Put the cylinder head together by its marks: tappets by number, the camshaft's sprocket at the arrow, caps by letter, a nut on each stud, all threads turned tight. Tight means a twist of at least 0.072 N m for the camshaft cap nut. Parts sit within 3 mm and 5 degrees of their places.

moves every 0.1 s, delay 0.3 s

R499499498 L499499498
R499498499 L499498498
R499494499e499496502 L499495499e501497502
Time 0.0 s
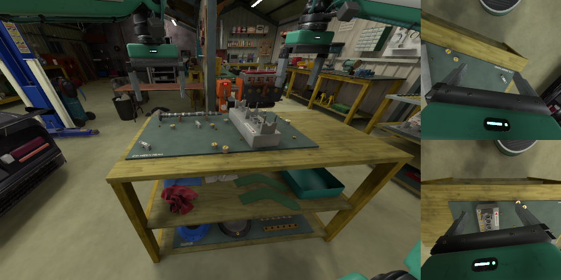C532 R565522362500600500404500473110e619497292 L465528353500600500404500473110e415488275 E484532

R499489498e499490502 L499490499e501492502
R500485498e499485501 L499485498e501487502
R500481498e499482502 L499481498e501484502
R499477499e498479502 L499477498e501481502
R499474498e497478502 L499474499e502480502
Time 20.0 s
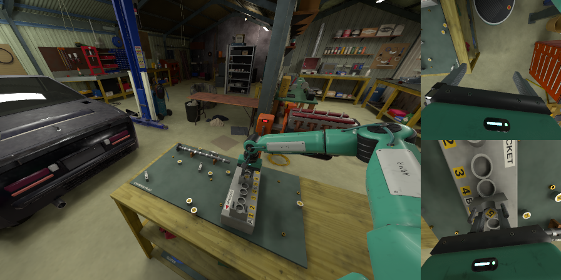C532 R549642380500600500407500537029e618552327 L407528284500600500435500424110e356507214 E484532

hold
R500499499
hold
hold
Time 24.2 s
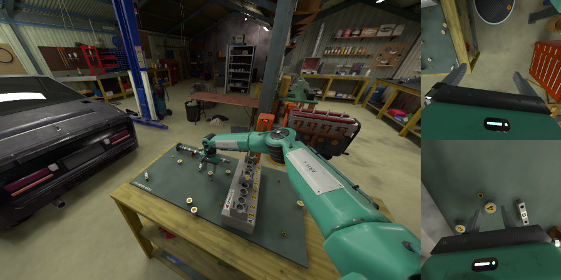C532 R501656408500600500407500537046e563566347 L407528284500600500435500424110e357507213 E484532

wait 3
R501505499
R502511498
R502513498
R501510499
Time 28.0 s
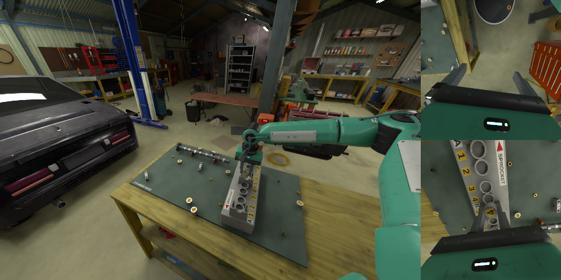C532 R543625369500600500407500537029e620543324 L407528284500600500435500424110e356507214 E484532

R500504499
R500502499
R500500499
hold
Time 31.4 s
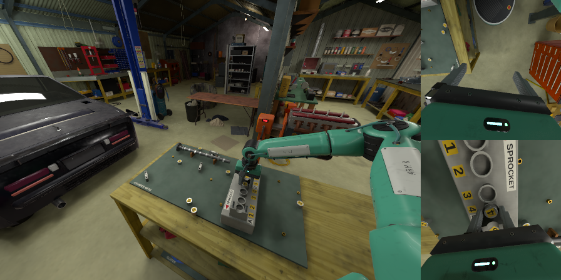C532 R545642369500600500407500537040e619550326 L407528284500600499435500424110e356507214 E484532

R522459494e520487480
R535467492500500500506e527495474
R546479490e533504468
R554492489e535512464
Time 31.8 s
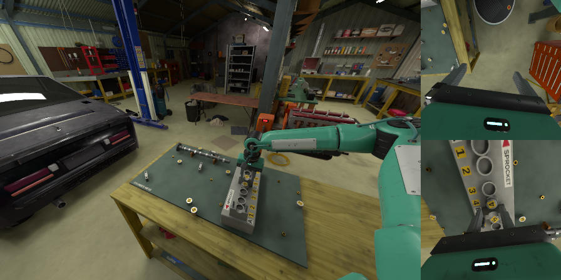C532 R546629368500600500407500537040e622545322 L407528284500600499435500424110e356507214 E484532

R556502488
R555509489e531525462
R554515489e528527462
R552520489
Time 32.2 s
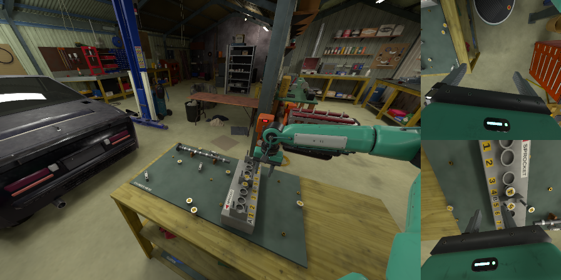C532 R564620365500600500407499537046e636546309 L407528284500600500435500424110e356507214 E484532

R551523489
R548527490
R546531491
R541536492
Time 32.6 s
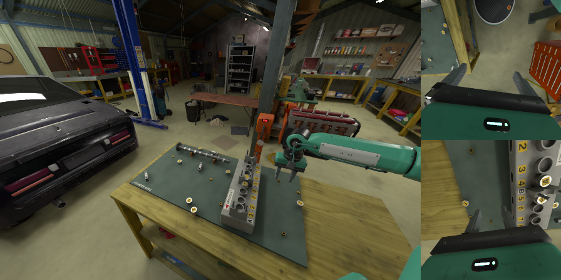C532 R586625361499600500407499537046e648557292 L407528284500600500435500424110e356507214 E484532

R535539492
R526539494
R516535496
R507527498
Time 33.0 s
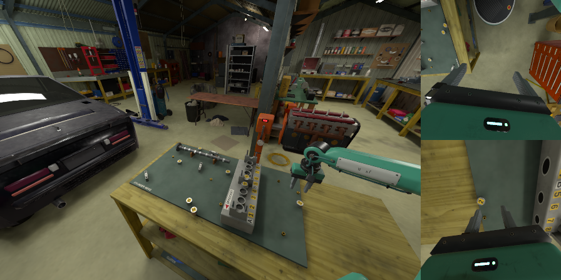C532 R605639357499600500407499537046e654564280 L406528285500600500435500424110e356507214 E484532

R502516499
R499508499
R499503498
R500501499
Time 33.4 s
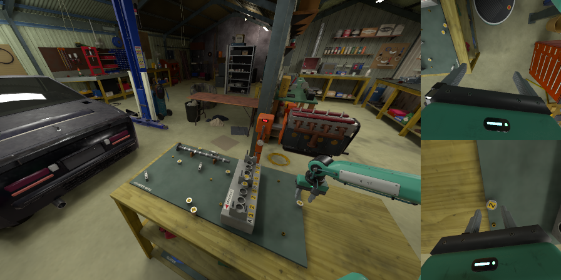C532 R613654356500600500407500537046e654565279 L406528285500600500435500424110e356507214 E484532

hold
hold
hold
hold
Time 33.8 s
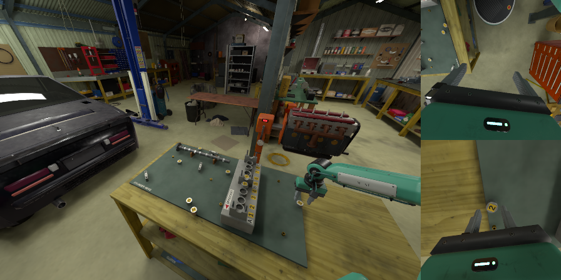C532 R613656356500600500407500537046e654565280 L406528285500600499435500424110e356507214 E484532

hold
hold
hold
R498498498
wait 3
R498505499
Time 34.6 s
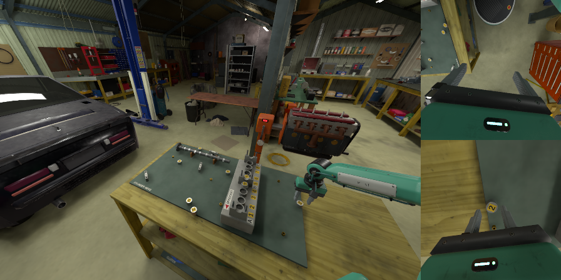C532 R613656356500600500407500537046e654565280 L406528285500600499435500424110e356507214 E484532

R496510499
R497512498
R498510499
R499505499
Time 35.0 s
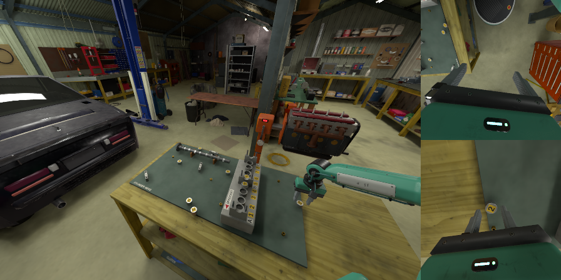C532 R612658356500600500407500537046e653565280 L406528285500600500435500424110e356507214 E484532

hold
hold
R500499499500500500460
R500499499500500500460
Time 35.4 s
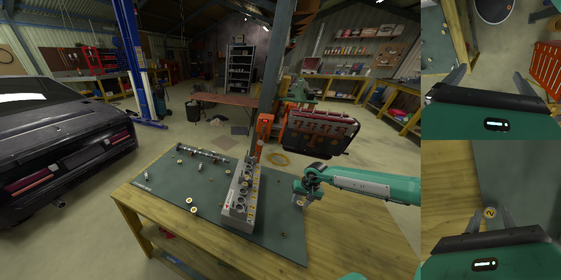C532 R612661355500600500407500537046e653565283 L406528285500600499435500424110e356507214 E484532

R499499499500500500469
hold
hold
hold
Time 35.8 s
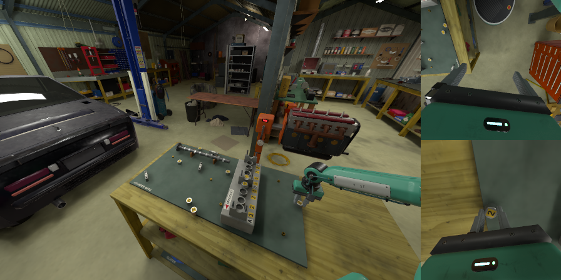C532 R612661356500600500407500537029e653565283 L406528285500600500435500424110e356507214 E484532

R500492499
R499484499
R495472498
R488462497
R477457496
R467458495
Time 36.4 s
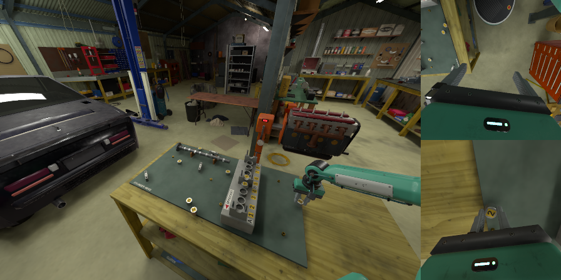C532 R612659355500600500407500537029e653565281 L406528285500600499435500424110e356507214 E484532

R458463495
R453468494
R450474494
R449478494500500500500
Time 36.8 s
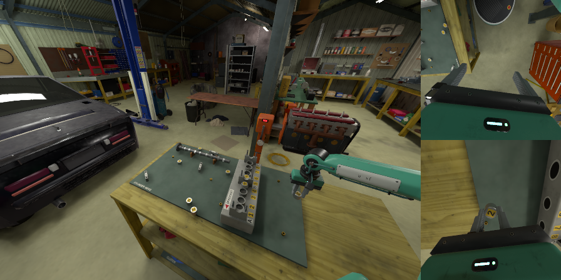C532 R603643355500600500407500537029e654564280 L406528285500600500435500424110e356507214 E484532

R448481493
R447484492
R446487493
R445490494e473485540
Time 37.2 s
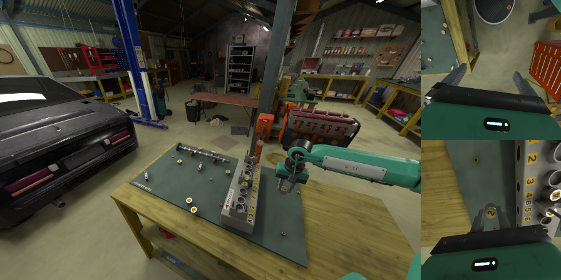C532 R580630352500600500407500537029e650561289 L406528285500600499435500424110e356507214 E484532

R444494493e466484543
R445498493
R450505493
R456510494
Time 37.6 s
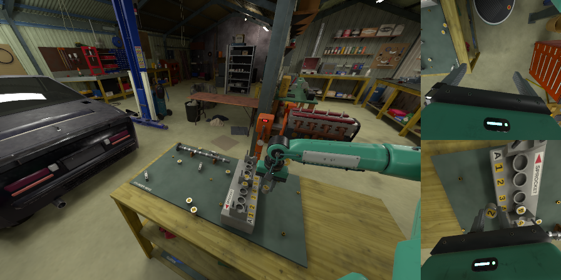C532 R558626350500600500407500537029e640556305 L407528284500600499435500424110e356507214 E484532

R471517496
R484520498
R495516499e492503507
R499510498
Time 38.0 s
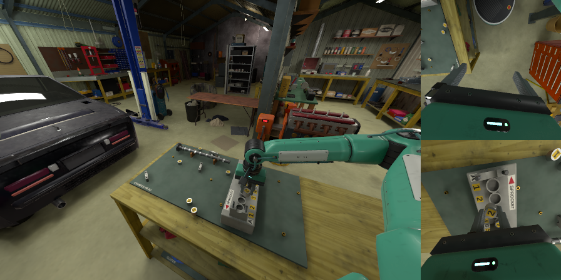C532 R540628348501600500407501537029e626553320 L407528284500600499435500424110e356507214 E484532

R501505499501500500500
R501503499
hold
hold
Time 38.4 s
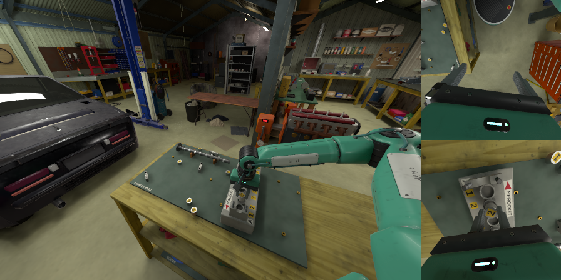C532 R535636347500600500407500537029e622554324 L407528284500600500435500424110e356507214 E484532

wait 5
R501499499
hold
hold
hold
hold
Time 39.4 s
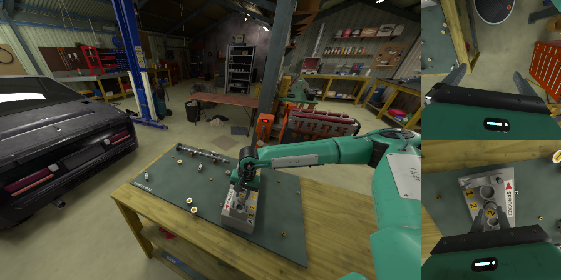C532 R536636347500600500407500537029e622555324 L407528284500600500435500424110e356507214 E484532

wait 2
R500501499
R501502499
R501503499
R501504498
R500504498
R500504499
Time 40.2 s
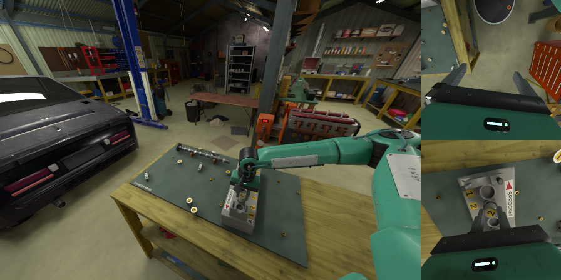C532 R536637347500600500407500537029e622555324 L407528284500600500435500424110e356507214 E484532

R500504499
R500504499
R500504499500500501500
R500504499
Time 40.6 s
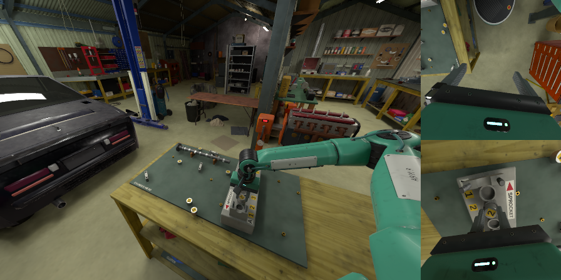C532 R536639347500600500407500537029e622556325 L407528284500600500435500424110e356507214 E484532

R501503499
R501503499
hold
hold
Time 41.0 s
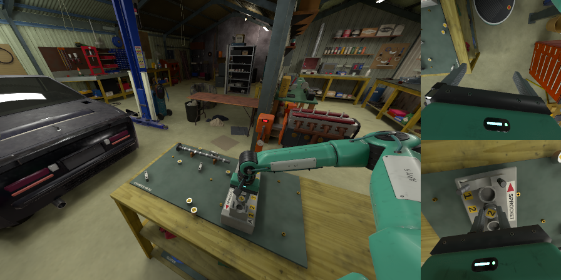C532 R536641347500600500407499537029e622557325 L407528284500600500435500424110e356507214 E484532

hold
R500501499500500500511
hold
hold
hold
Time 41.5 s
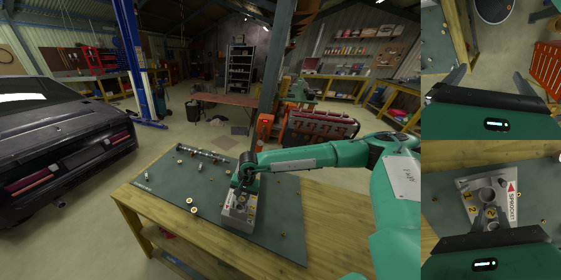C532 R536642347500600500407499537029e622557325 L407528284500600500435500424110e356507214 E484532

R500496499
R500491499
R496485499
R488482499
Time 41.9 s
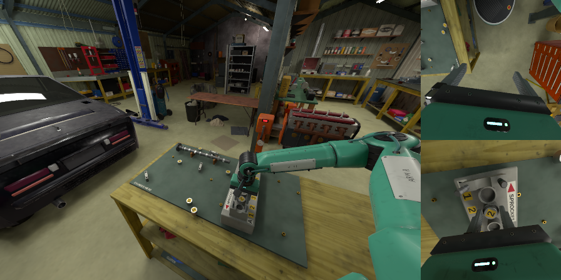C532 R536642347500600500407500537040e622558325 L407528284500600499435500424110e356507214 E484532

R475483499500500500506
R461487499e465491523
R451494499e453491528
R447500499e448496528
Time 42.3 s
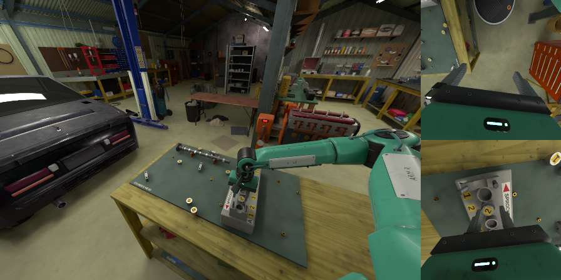C532 R532636347500600500407499537040e620556326 L407528284500600500435500424110e356507214 E484532

R448504499500500500500
R449508498
R451513498
R452517499
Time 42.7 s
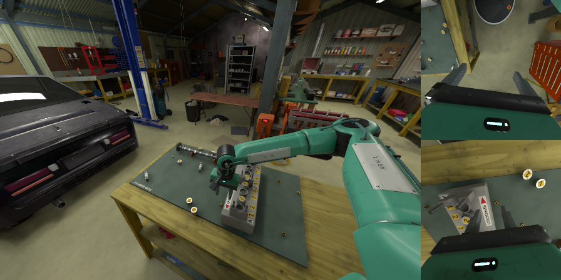C532 R515634347500600500407500537046e604552336 L407528284500600499435500424110e357507214 E484532

R455522499
R462527499
R472530499e467518506
R485529499e477515503
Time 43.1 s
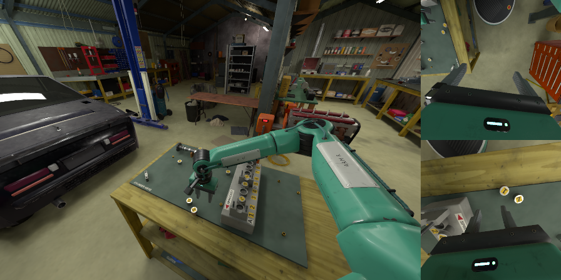C532 R492641347501600500407501537046e583556344 L407528284500600500435500424110e357507214 E484532

R495523499e488513501
R500514499
R501506500
hold
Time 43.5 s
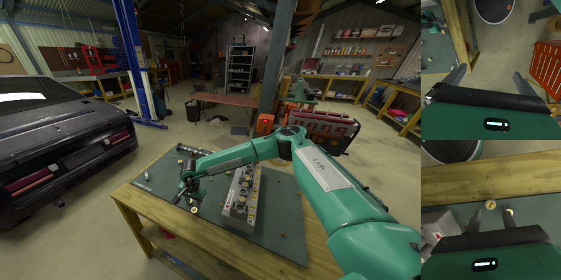C532 R482653347501600500407501537046e569563346 L407528284500600500435500424110e357506214 E484532

R501501499
hold
hold
hold
